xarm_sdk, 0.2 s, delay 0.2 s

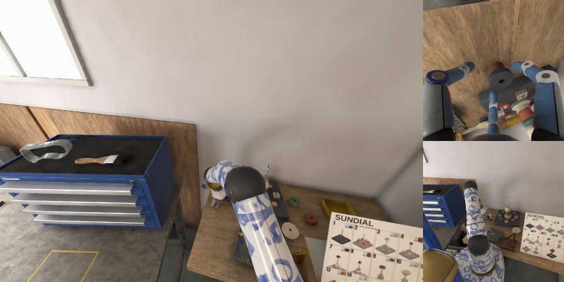R 566 224 47, 26 -23 -94, 73 -59 34, 75, tips 0 -46 146, 39 23 146, -39 23 146. Base. Camera 27 171 772, 82 19 -53, 23 -97 0
arm.set_servo_cartesian([566.2, 224.3, 46.6, 160.0, 0.8, 50.7])
arm.set_gripper_position(450)
arm.move_thumb(0.0, -46.0, 146.4)
arm.move_index(39.5, 22.8, 146.3)
arm.move_middle(-39.3, 22.5, 146.2)
base.move(0.0, 0.0, 0.0)

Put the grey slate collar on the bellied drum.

arm.set_servo_cartesian([568.7, 223.0, 38.3, 160.0, 0.6, 50.8])
arm.set_gripper_position(435)
arm.move_thumb(0.0, -43.0, 146.4)
arm.move_index(37.5, 21.8, 146.3)
arm.move_middle(-37.3, 21.5, 146.2)
base.move(0.1, 0.1, 0.0)
